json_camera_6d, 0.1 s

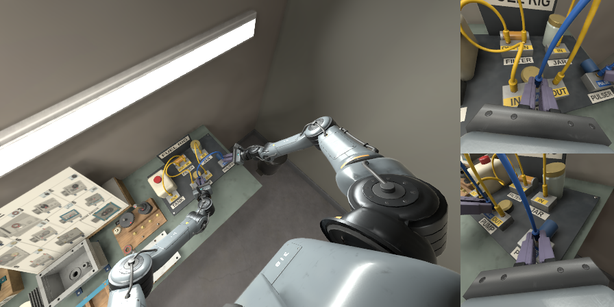R -32 32 945, -84 18 52, 6 -91 41, 13. L -175 151 892, -30 -49 82, 93 -33 15, 13. Base. Camera 922, 0 -41 -91
{"right": {"position": [-0.032, 0.032, 0.945], "rotation": [-0.542, -0.376, -0.752, 0.060, -0.910, 0.411], "gripper": 0.013}, "left": {"position": [-0.175, 0.151, 0.892], "rotation": [-0.198, -0.805, -0.559, 0.932, -0.331, 0.146], "gripper": 0.013}, "base": [0.000, 0.000, 0.000]}

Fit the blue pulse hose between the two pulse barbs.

{"right": {"position": [-0.032, 0.031, 0.943], "rotation": [-0.539, -0.376, -0.754, 0.060, -0.910, 0.411], "gripper": 0.028}, "left": {"position": [-0.176, 0.150, 0.890], "rotation": [-0.202, -0.803, -0.560, 0.929, -0.338, 0.149], "gripper": 0.028}, "base": [0.000, 0.000, 0.000]}
